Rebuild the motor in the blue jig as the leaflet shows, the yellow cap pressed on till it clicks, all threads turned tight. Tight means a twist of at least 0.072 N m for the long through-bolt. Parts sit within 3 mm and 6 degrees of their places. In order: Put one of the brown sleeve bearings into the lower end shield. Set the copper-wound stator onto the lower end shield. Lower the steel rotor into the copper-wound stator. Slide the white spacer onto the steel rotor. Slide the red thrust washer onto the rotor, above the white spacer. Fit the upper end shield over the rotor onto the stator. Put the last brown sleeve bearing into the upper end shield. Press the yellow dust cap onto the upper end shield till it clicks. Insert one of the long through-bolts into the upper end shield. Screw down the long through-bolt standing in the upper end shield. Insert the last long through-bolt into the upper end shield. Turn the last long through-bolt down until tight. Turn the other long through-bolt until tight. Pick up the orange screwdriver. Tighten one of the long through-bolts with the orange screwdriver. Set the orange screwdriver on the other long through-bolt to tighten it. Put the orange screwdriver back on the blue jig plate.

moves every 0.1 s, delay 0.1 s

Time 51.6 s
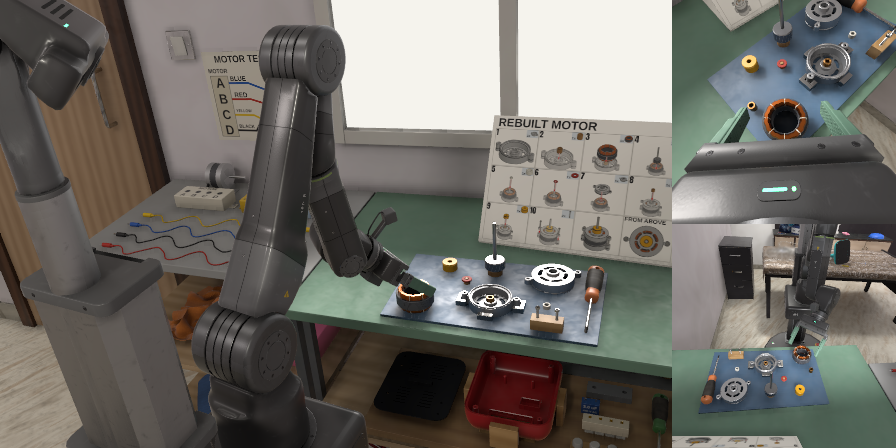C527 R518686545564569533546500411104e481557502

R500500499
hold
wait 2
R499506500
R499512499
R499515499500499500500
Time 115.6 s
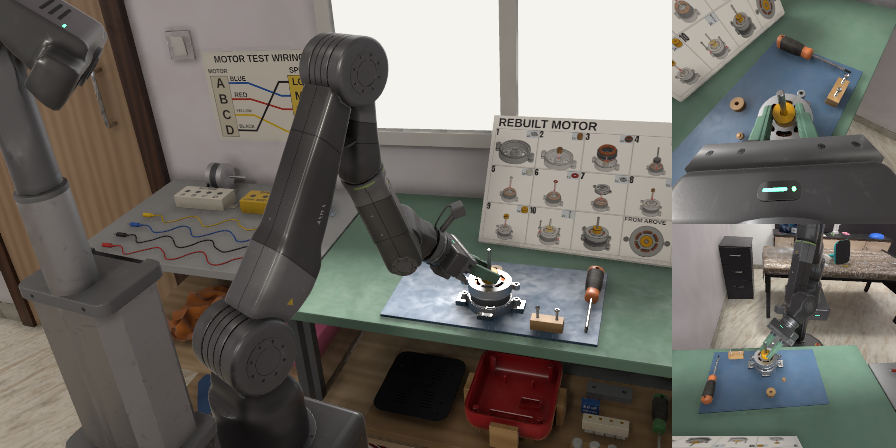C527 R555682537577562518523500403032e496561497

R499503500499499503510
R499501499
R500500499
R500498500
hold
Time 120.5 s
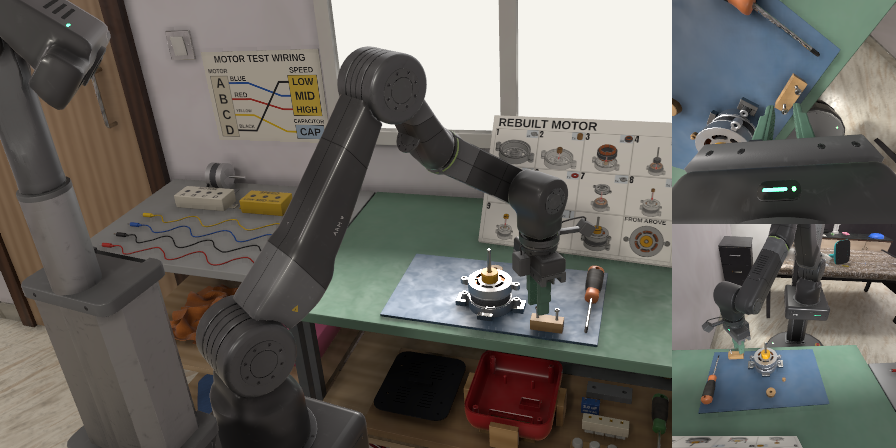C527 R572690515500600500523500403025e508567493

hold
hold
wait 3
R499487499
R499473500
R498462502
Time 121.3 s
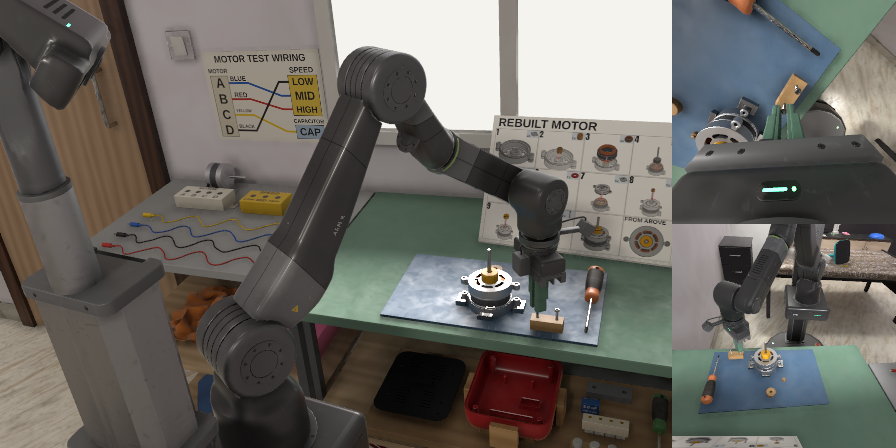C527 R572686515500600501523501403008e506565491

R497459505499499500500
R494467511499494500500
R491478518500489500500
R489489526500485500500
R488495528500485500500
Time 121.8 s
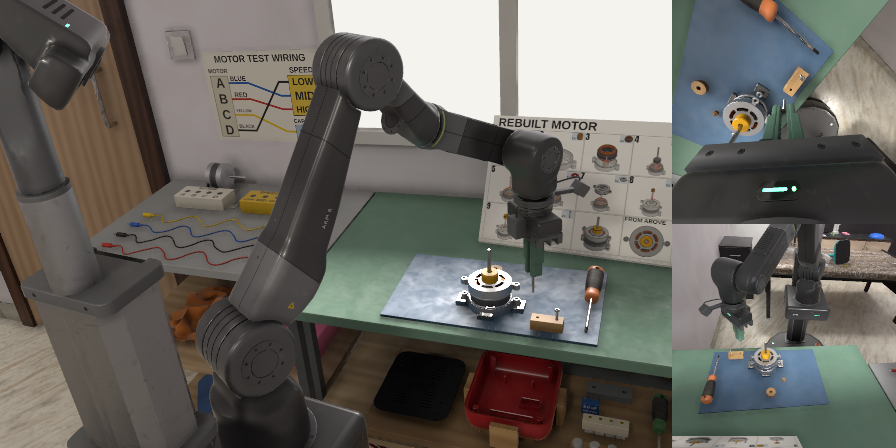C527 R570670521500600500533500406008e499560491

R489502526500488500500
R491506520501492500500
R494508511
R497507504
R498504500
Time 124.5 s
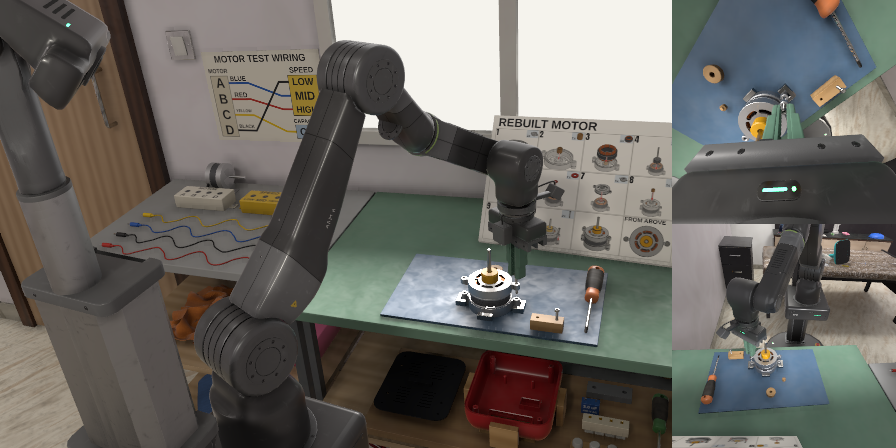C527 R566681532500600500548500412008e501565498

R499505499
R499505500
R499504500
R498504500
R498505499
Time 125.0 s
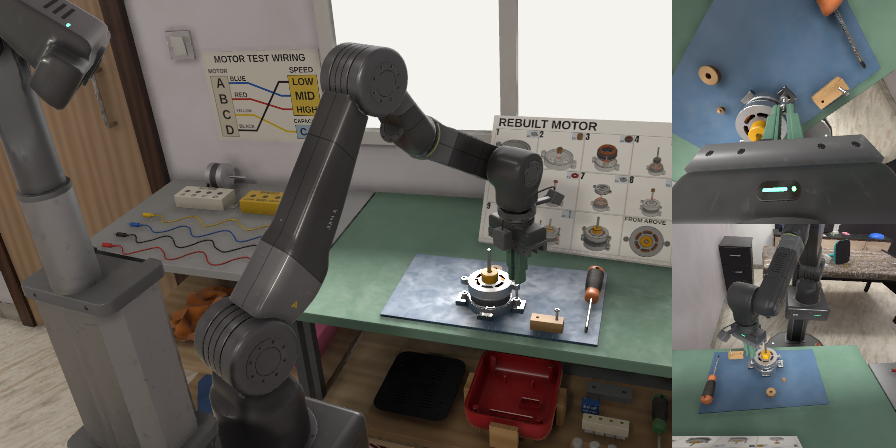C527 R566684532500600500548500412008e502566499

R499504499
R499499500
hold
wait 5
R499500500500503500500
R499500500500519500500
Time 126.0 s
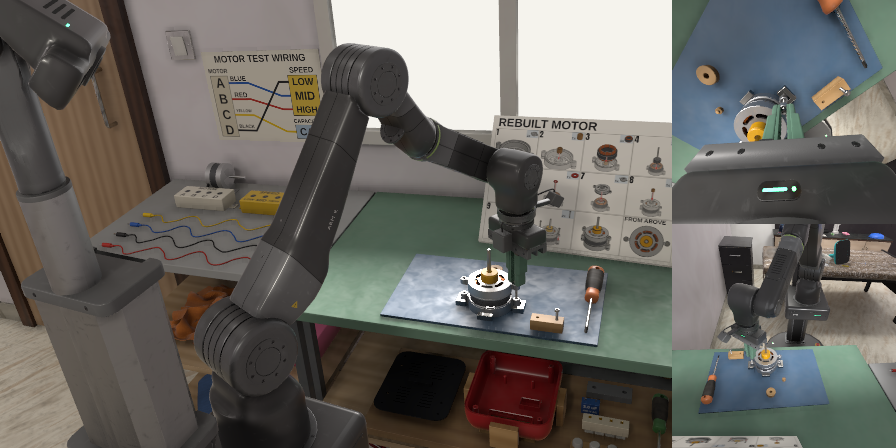C527 R566685532500600500547500412008e502567499

R499500500500538500500
R499500500500551500500
R499500500500558500500
R499500500500561500500
R499500500500562500500
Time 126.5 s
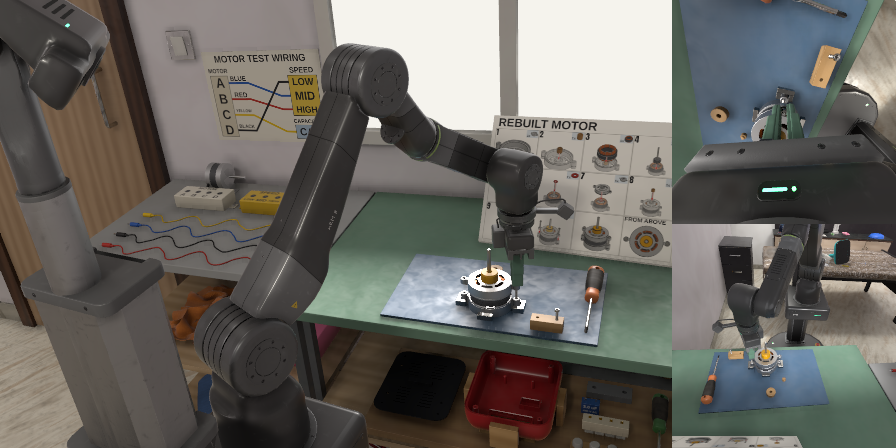C527 R566685531500600500481500402008e502567499

R499500500500562500500
R499500501500561500500
R499500501500561500500
R499500501500562499500
R500500501501562499500
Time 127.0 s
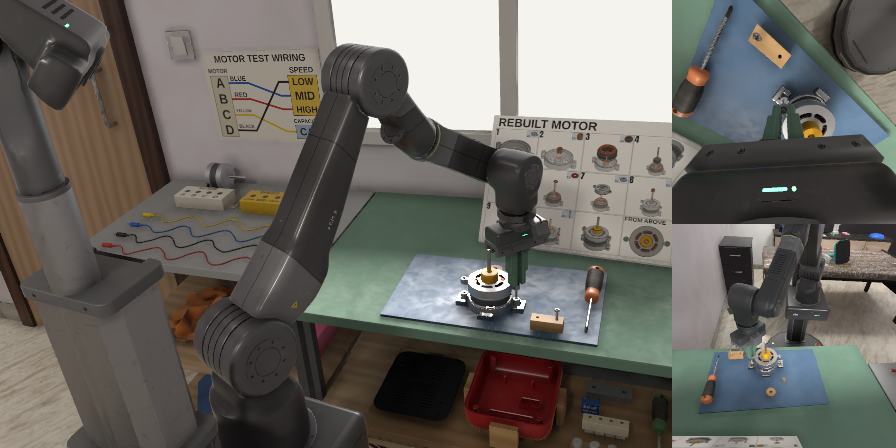C527 R566685531500600499401499486008e502567499

R500500501501562500500
R500500501501562500500
R500500501500561499500
R501500501500561499500
R501500501501562500500
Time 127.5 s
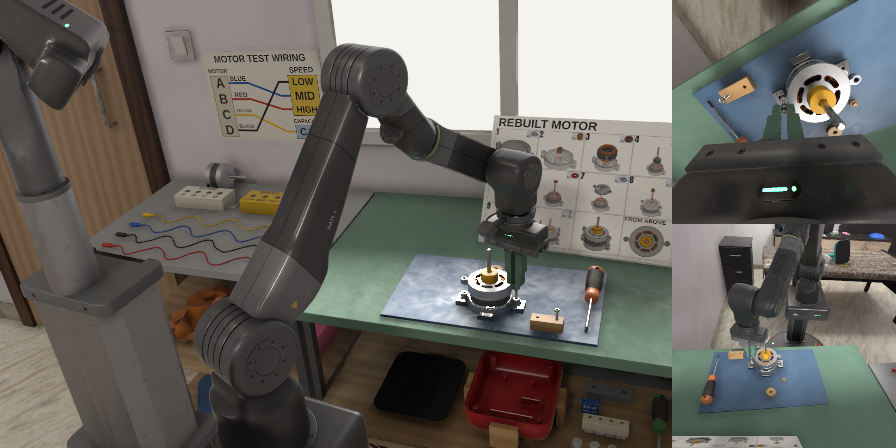C527 R565685531500600499444501583008e502567499

R501500501501562499500
R501500500500562499500
R501500500500561499500
R501500500500561499500
R501500500500562499500
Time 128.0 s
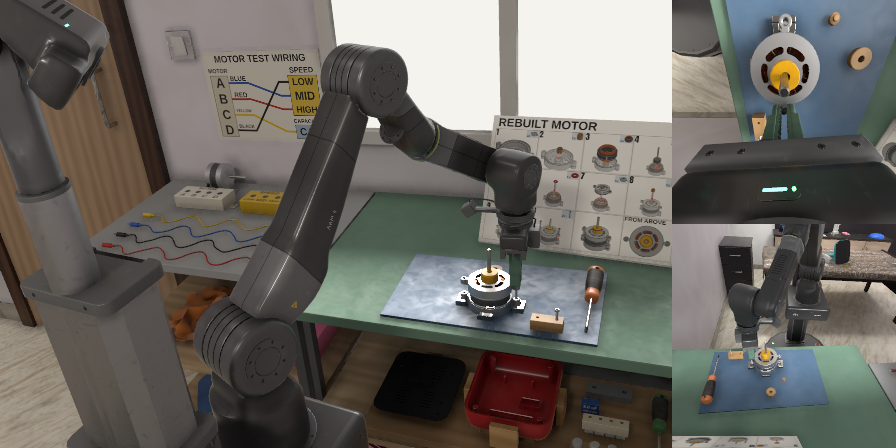C527 R565685532500600500550501586008e502567499

R501500500500562500500
R501500499501562500500
R501500499500561499500
R500500499500558499500
R500500499500553499500
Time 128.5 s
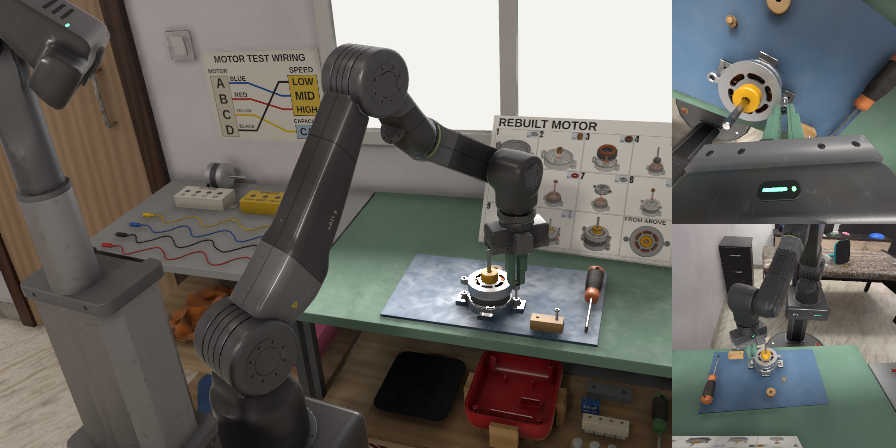C527 R566685532499600500600501493008e502567499

R500500499500543500500
R500500499500531500500
R500500499500517499500
hold
hold
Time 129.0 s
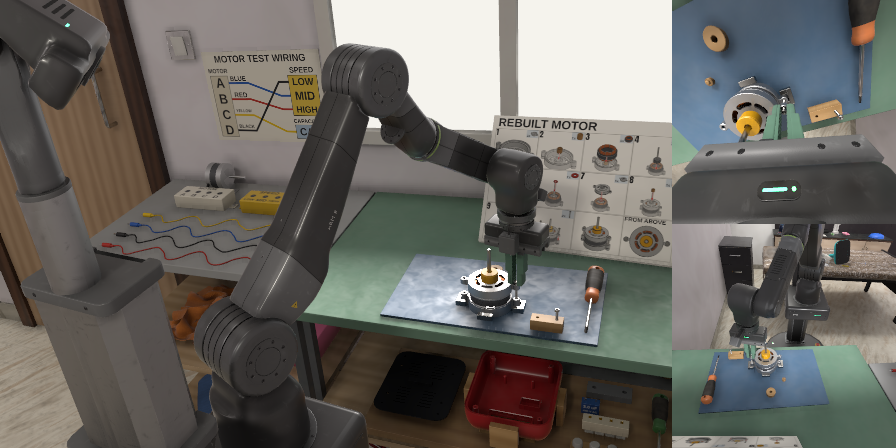C527 R566685532500600500579500439008e502567499

hold
R499500499500500500510
R499500499500500500508
hold
hold
R499499500500489500500
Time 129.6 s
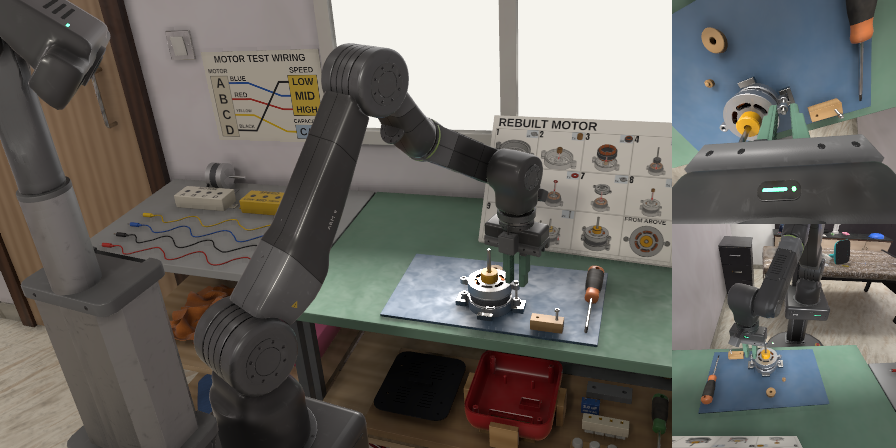C527 R566685531500600500579500439016e502567499

R499497500500470500500
R499497499500454500500
R499497499500445499500
R499499499500441499500
R499499500500439500500
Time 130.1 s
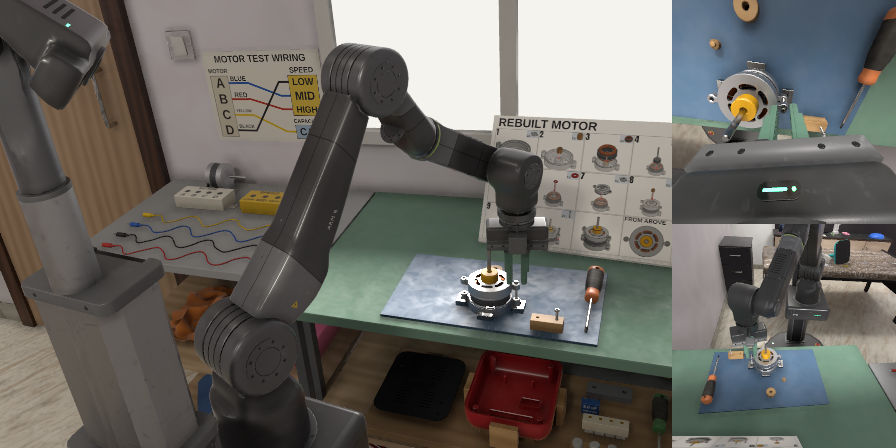C527 R566684531500600500600500504016e502566499

R499499500500439500500
R499499500500439500500
R499499499500439500500
R499499500500439500500
R499499500500439500500
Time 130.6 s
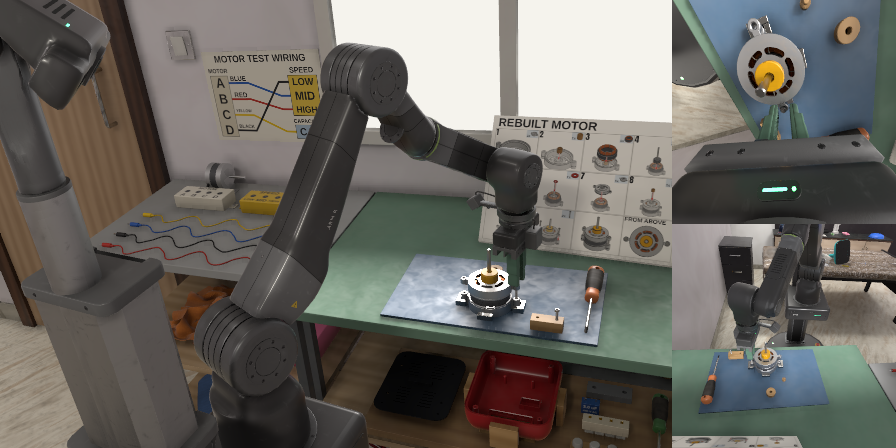C527 R566684531500600500540500592016e502566499

R499499500500439500500
R499500499500439500500
R499500499500439499500
R499499499500439499500
R499498500500439500500
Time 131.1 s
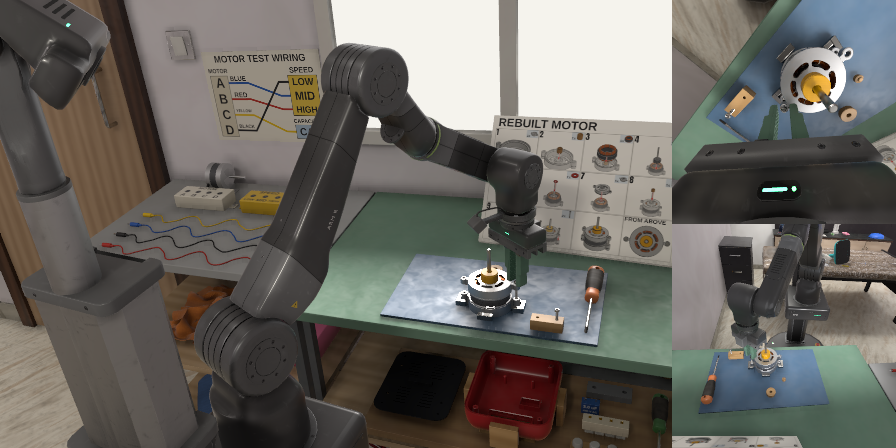C527 R566684531500600500435500576016e502566499

R499499500500439500500
R499500500500438500500
R499499499500438500500
R499499499500439500500
R499499500500439499500
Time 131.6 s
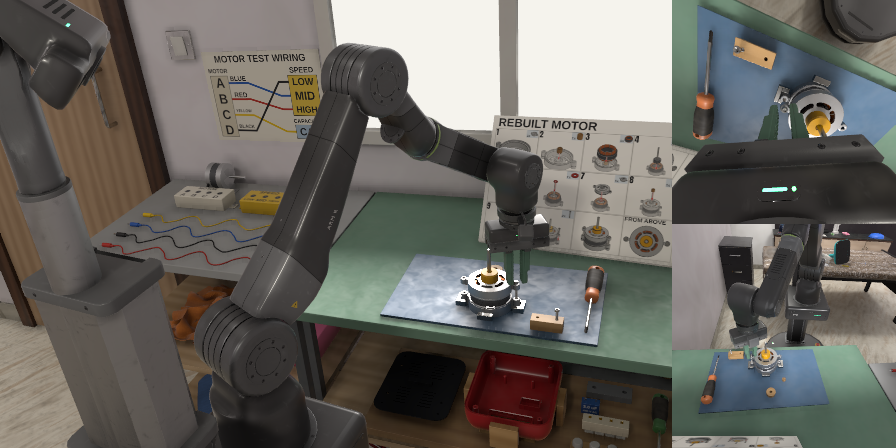C527 R566684531499600500404499473016e502566499

R499499500500439499500
R499499500500439500500
R499500499500439500500
R499500499500441500500
R499500499500444500500
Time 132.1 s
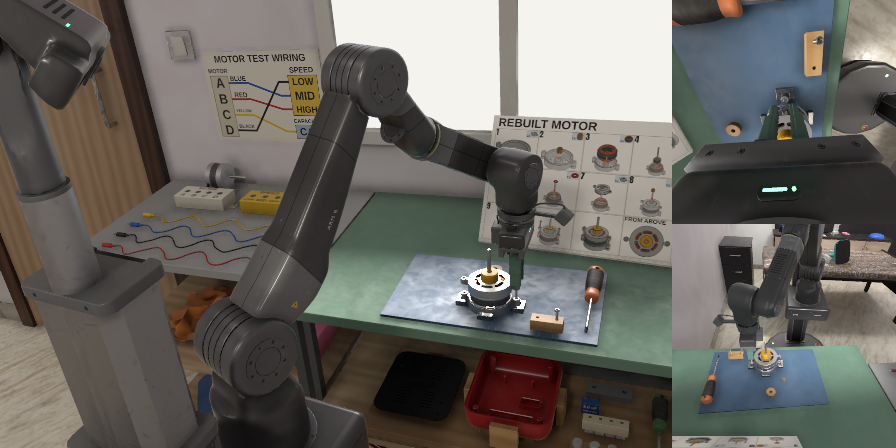C527 R566684531500600500482500402016e502567499

R499500500500452500500
R499500500500463500500
R499499500501477500484
R499499500501490500500
hold
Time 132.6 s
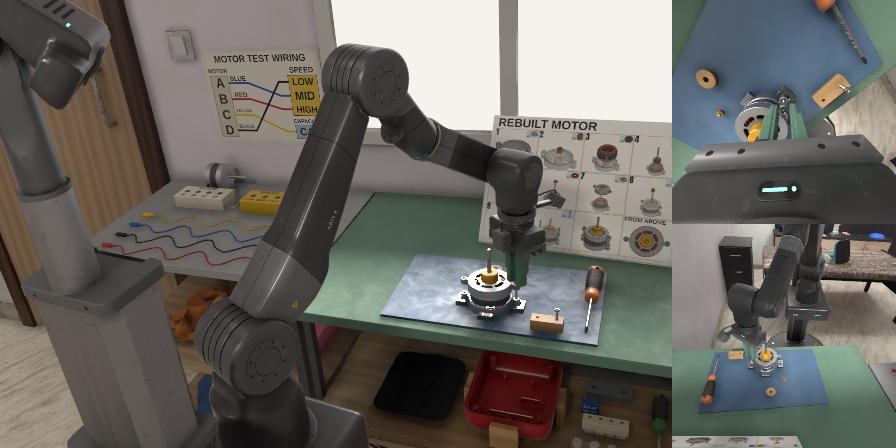C527 R566685532500600500547500412013e502567499

hold
hold
hold
R499499499500519500500
R499499499500539500500
R499499499500552500500
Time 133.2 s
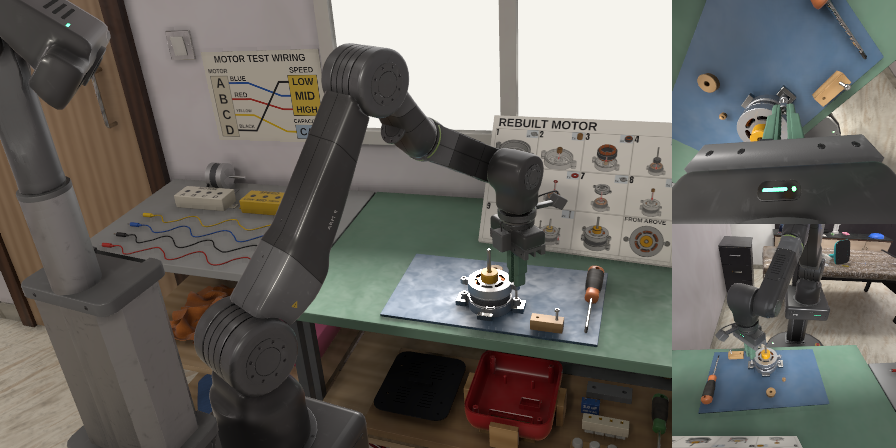C527 R566685531500600500522501402008e502567499

R499499500500558500500
R499499500500561500500
R499499500500561500500
R499499501500561500500
R499499501500561500500
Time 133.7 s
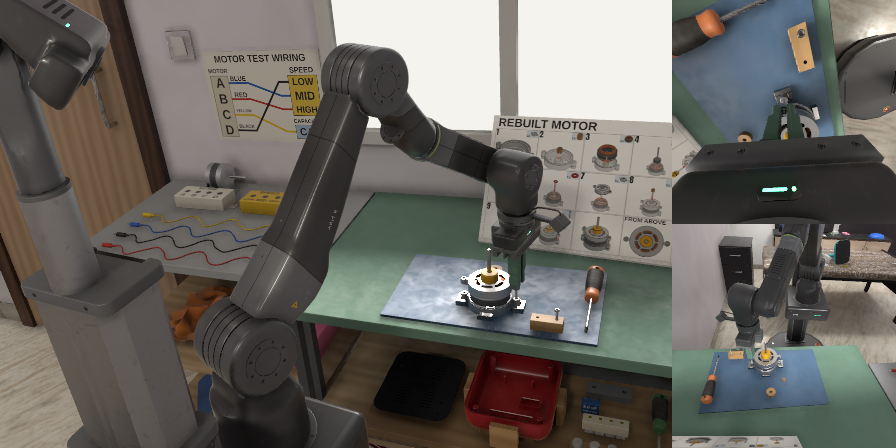C527 R566685531500600500423500436008e502566499

R499499501500561500500
R499499501500561500500
R500499501500561500500
R500499501501561500500
R500499501501561499500
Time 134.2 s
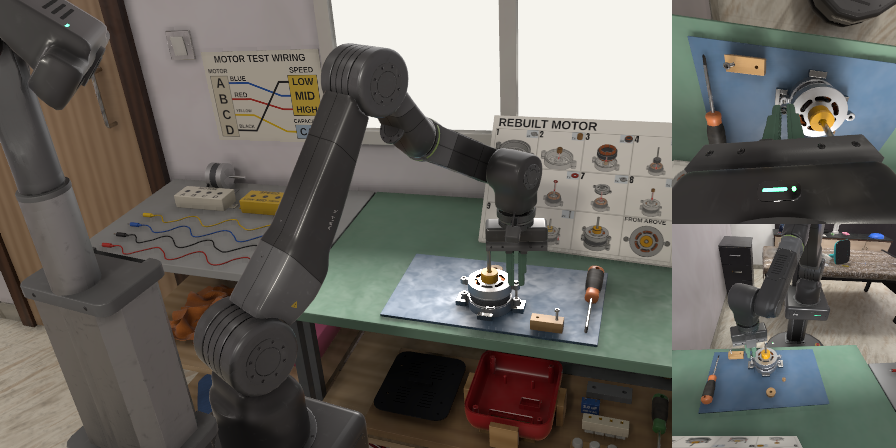C527 R565685531499600499409500541008e502567499

R501499501501561499500
R501499501500561499500
R501499501500562500500
R501499501501562499500
R501499501501561499500
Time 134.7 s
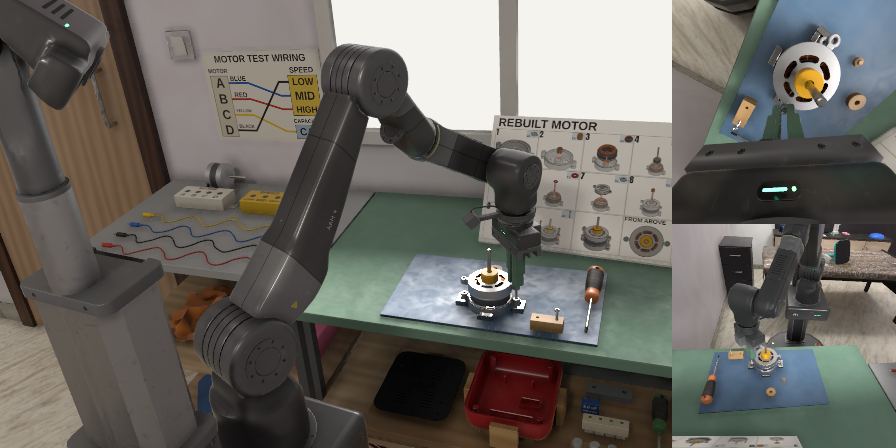C527 R565685531499600499486501599008e502567499

R501499500500561499500
R501499500500561499500
R501499500500561499500
R501499499500561499500
R501499499500561499500
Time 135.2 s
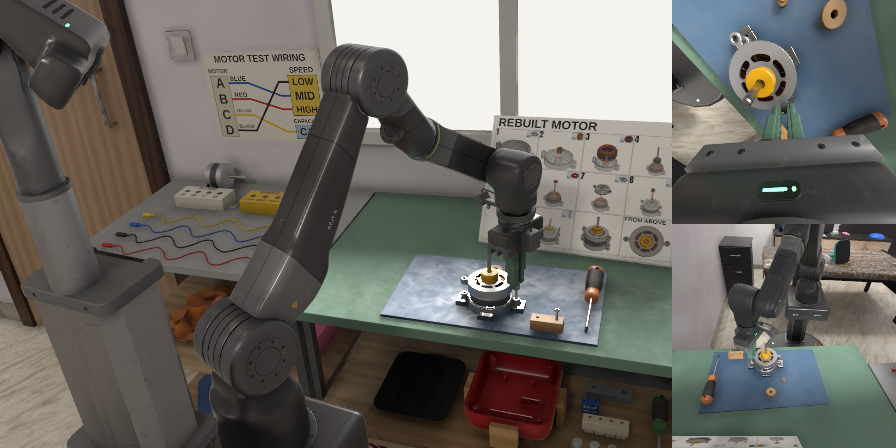C527 R565685532499600500589501546008e502567499

R501499499500561499500
R500499499500558499500
R500499499500553500500
R500499499500542500500
R499499499500531499510
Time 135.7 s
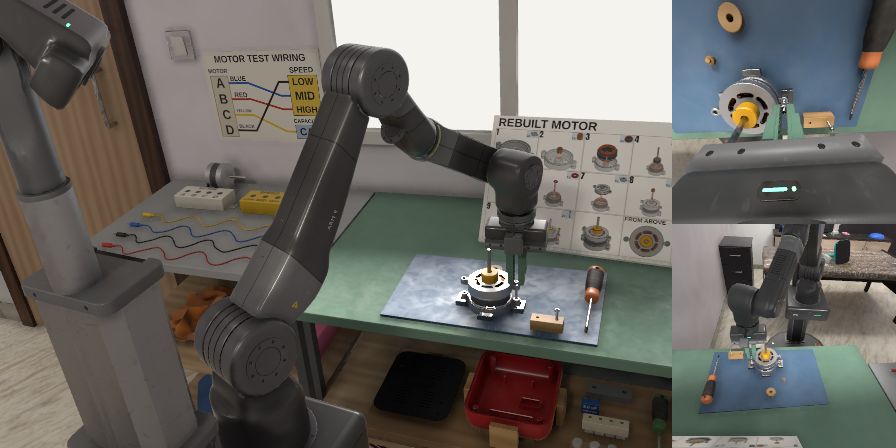C527 R566685532499600500588501452008e503567499

R499498499500517499508
hold
hold
hold
hold
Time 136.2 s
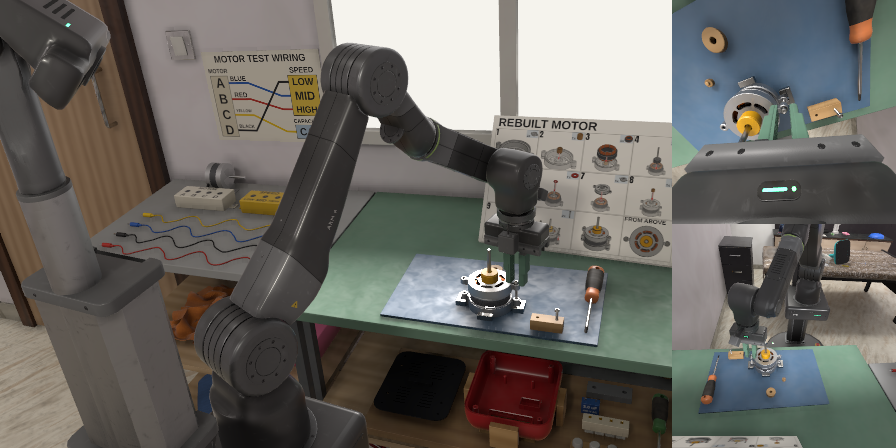C527 R566685531500600500579500439016e502566499

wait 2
R499499500500481500500
R499498500500460500500
R499498499500447500500
R499498499500442500500
R499499499500440500500
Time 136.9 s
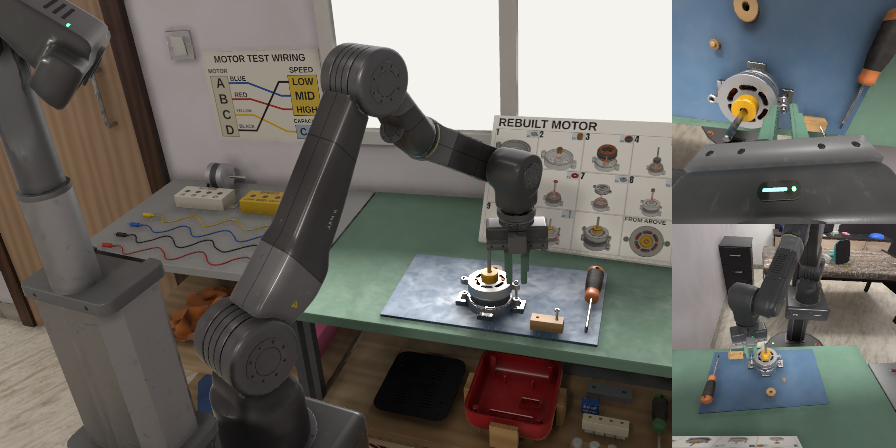C527 R566684531500600500600500505016e502566499

R499499500500439500500
R499499500500439500500
R499499500500439500500
R499499499500439500500
R499500499500439500500
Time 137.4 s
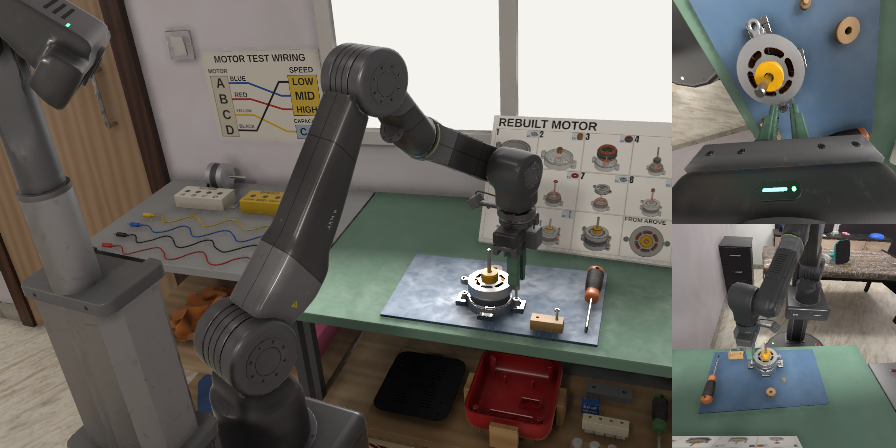C527 R566684532500600500550500587016e502566499

R499499499500439500500
R499499500500439500500
R499499500500439500500
R499500500500439500500
R499499500500439500500
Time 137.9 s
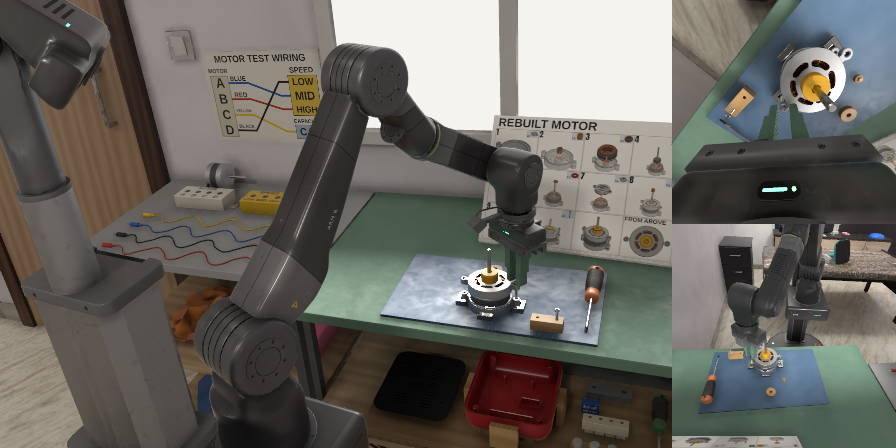C527 R566684531500600500435500576016e502567499

R499499500500439500500
R499499499500438499500
R499499499501438499500
R499499499500439500500
R499499500500439500500
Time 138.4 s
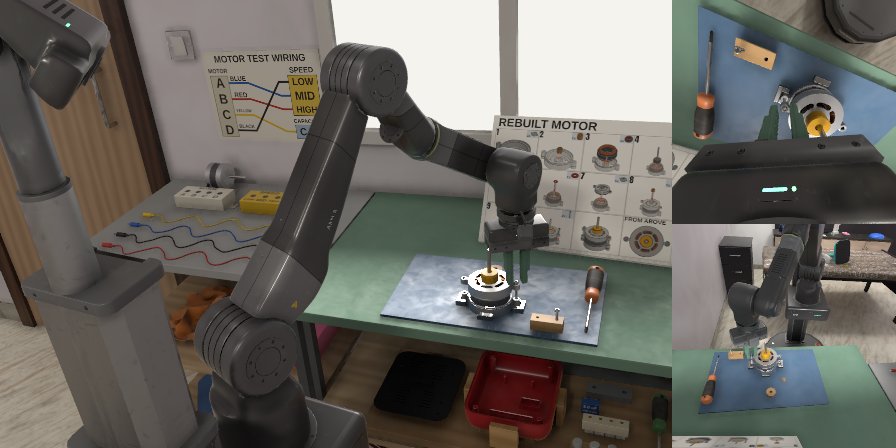C527 R566684531500600500404500474016e502566499

R499499500500439500500
R499499500500439500500
R499500499500439500500
R499500500500440500500
R499500499500443499500
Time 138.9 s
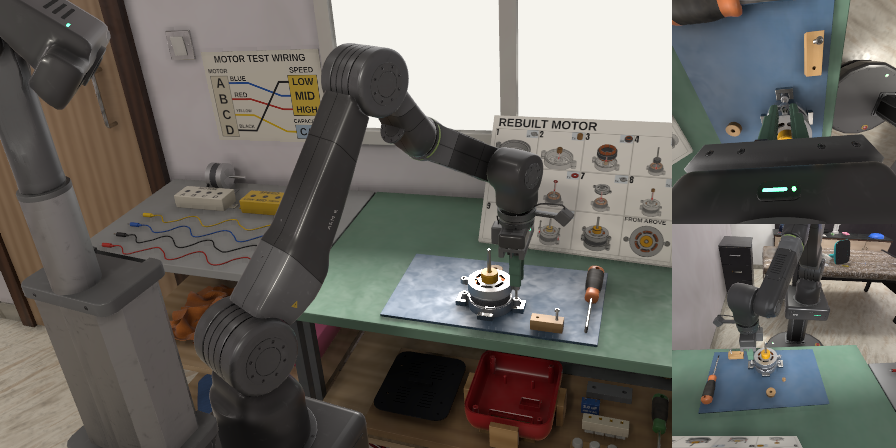C527 R566684531499600500481500402016e502567499

R499501500500447499500
R499500500500457500500
R499500500500469500484
R499500499500484500500
R499499499500494500500
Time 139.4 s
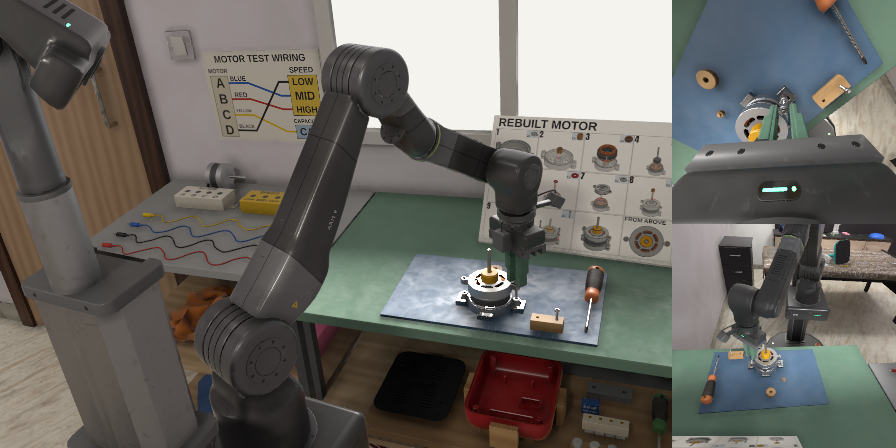C527 R566685532500600500547500412016e502567499

hold
hold
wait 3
R499499500500520500500
R499499500500540500500
R499499500500552500500
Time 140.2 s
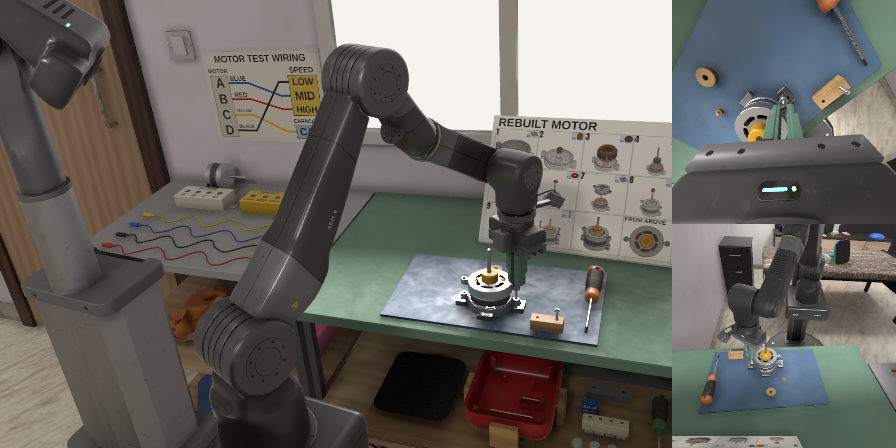C527 R566685531500600500530500405008e503567499

R499499500500558500500
R499499500500561500500
R499499500500561499500
R499499500500561499500
R499499501501561500500
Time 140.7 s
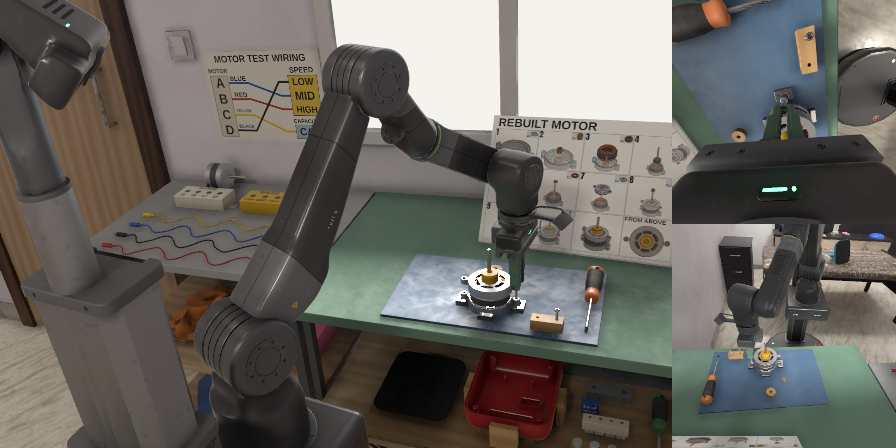C527 R566685531500600499431500428008e502567499

R499499501501561500500
R499499501500561499500
R500499501500561499500
R500499502500561499500
R500499502501562499500
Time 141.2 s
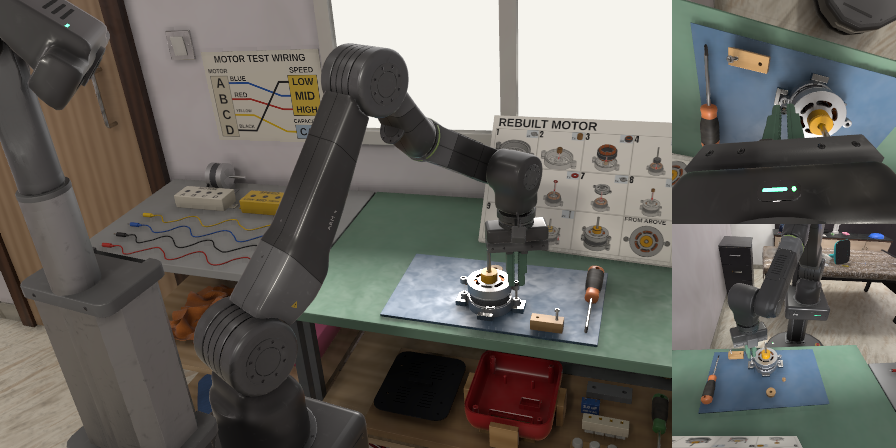C527 R565685531499600499405500530008e502567499

R501499502501562499500
R501499501500561499500
R501499501500561499500
R501499501500561499500
R502499501500561499500
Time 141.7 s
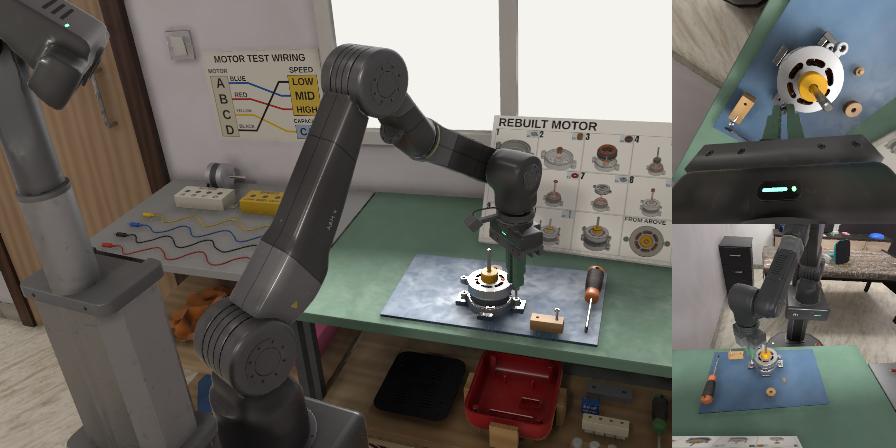C527 R565685531499600499486500599008e502567499

R502499500500561499500
R502499500500561499500
R501499500500561499500
R501499499500562499500
R501499499500562499500
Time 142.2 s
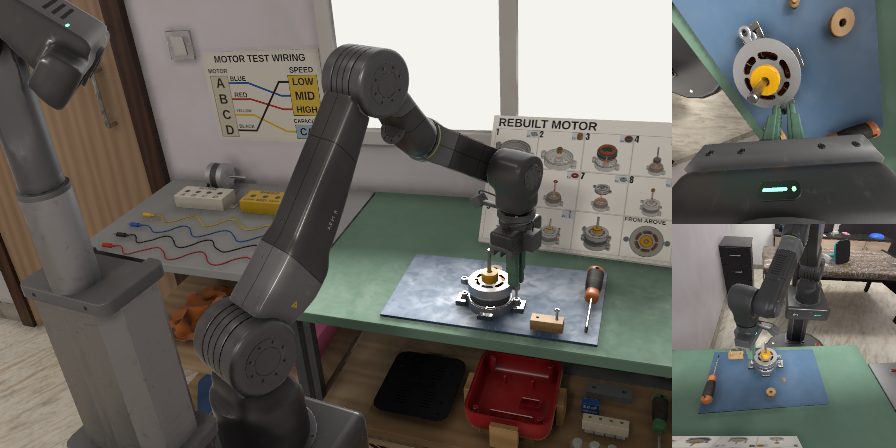C527 R565685532499600500583501556008e503567499

R500499499499561499500
R500499499499557499500
R500499499500552499500
R499499499500542499500
R499499499500531500510
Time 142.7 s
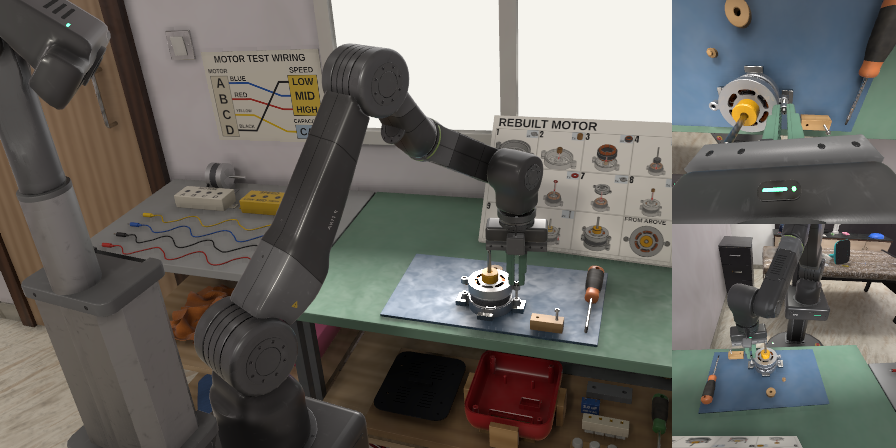C527 R566685532500600500591501457008e503567499

R499499499500517500508
hold
R499498500500501499500
hold
R499499500
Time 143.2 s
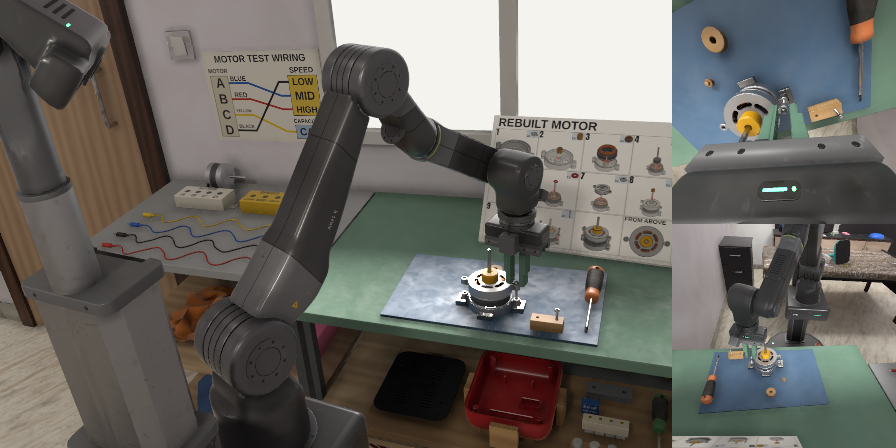C527 R566685531500600500579500439016e502566499

hold
hold
hold
R499498499500481500500
R499497499500460500500
R499498500500447500500
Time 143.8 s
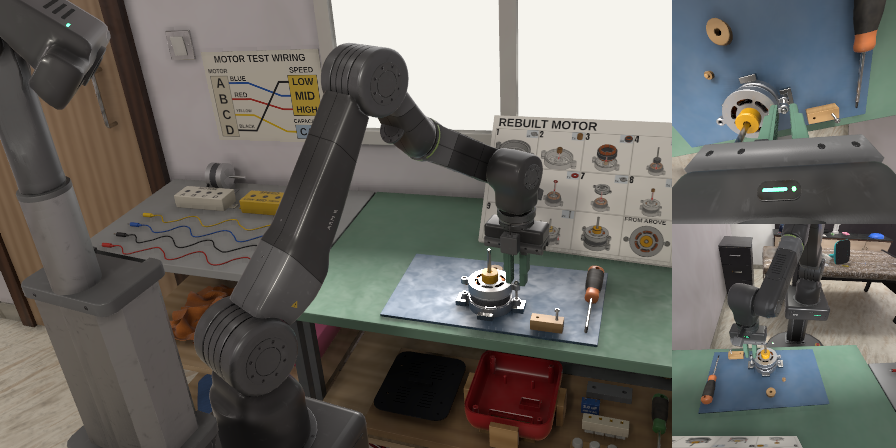C527 R566684531500600500593500463016e502566499

R499499500500442500500
R499499500500440500500
R499499499500439500500
R499499499500439500500
R499499499500439500500
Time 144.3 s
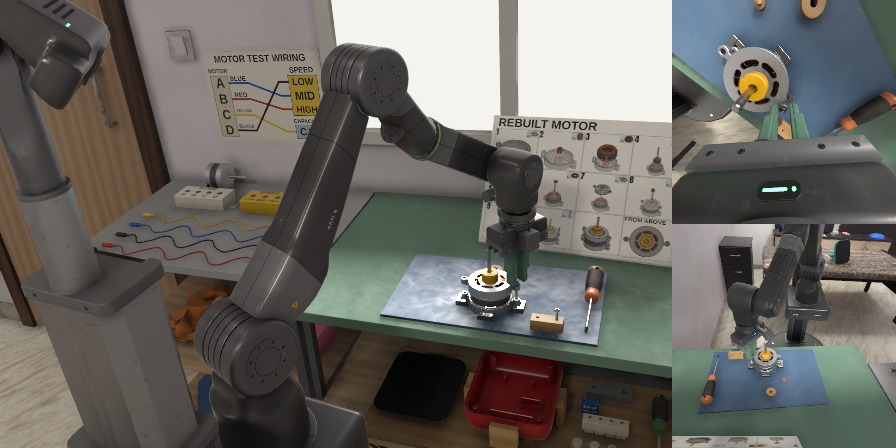C527 R566684531500600500575500566016e502566499

R499499500500439499500
R499499500500439499500
R498499500500439500500
R499499499500439500500
R499499499500439500500
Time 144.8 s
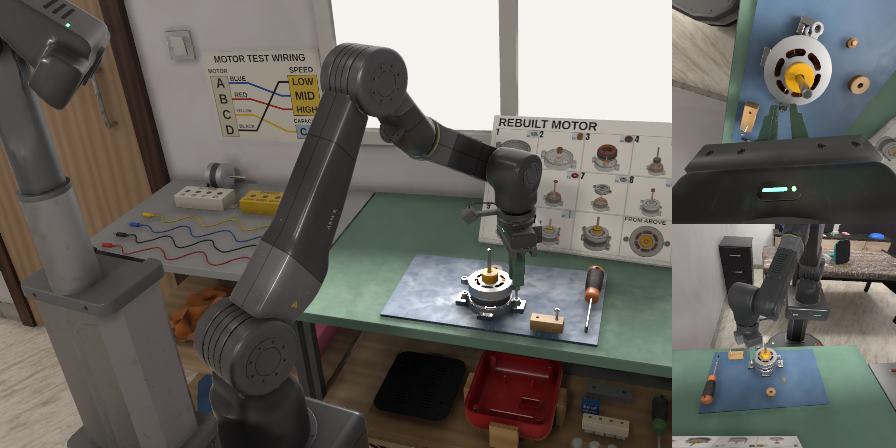C527 R566684531500600500474500597016e502566499

R499499500500439500500
R499499500500439500500
R499500500500438500500
R499499499500438500500
R499499499500439499500
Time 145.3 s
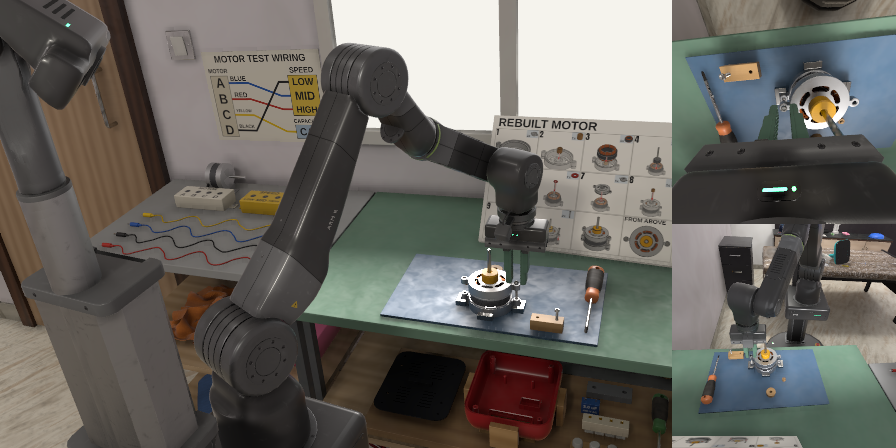C527 R566684531499600500402499518016e502566499

R499499500500439499500
R499499500500439500500
R499499500500439500500
R499499499500439500500
R499500499500439499500
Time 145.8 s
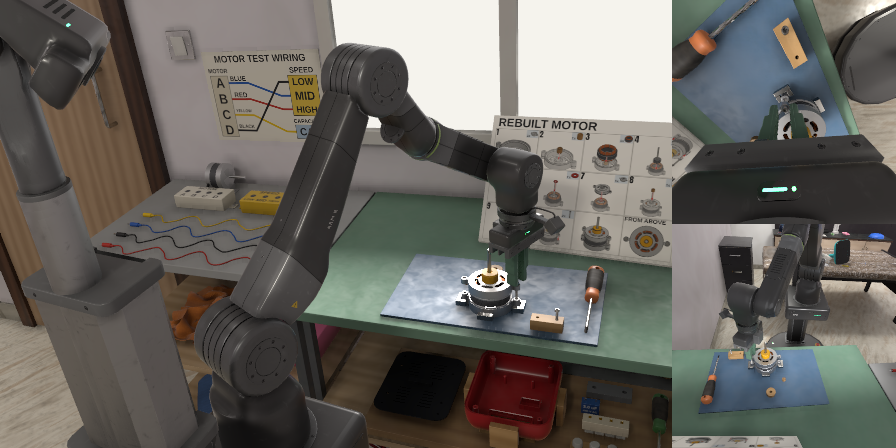C527 R566684531500600500441500419016e502566499

R499500500500440499500
R499501500500442500500
R499501500500447500500
R499501499500458500500
R499500499500469500484
